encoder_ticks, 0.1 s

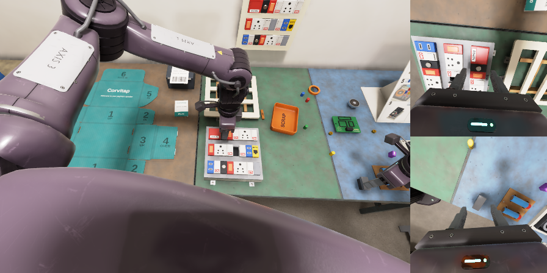R joints 89 69 -121 83 -59 3 -120, 443 -464 74, 0 0 -100, 72 -69 0, 56. L joints 88 16 -116 86 -64 0 85, 473 56 89, 0 0 -100, 97 25 0, 56. Torso joints 838. Base. Camera 117 16 709, 44 14 -89, 30 -95 0
3062,2828,675,2997,1382,2083,679,56,3051,2232,732,3028,1323,2043,3015,56,838,0,0,2048

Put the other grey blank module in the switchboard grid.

3038,2820,684,2981,1396,2083,740,56,3051,2233,732,3029,1323,2042,3015,56,839,0,0,2048
